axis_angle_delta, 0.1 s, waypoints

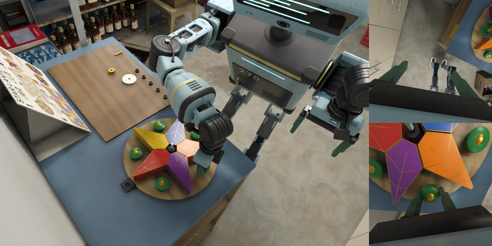R 540 22 48, 1 0 -100, -99 -10 -1, 42. L 377 251 238, 0 0 -100, 0 -100 0, 110. Base. Camera 934 151 784, -53 -30 -79, -59 80 9

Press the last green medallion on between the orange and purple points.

right position: 0.0 -0.1 0.0; rotation: 0.08 0.09 -0.99 0.7; gripper: 3.3
left position: 0.0 0.0 0.0
base: 0.0 0.0 0.0
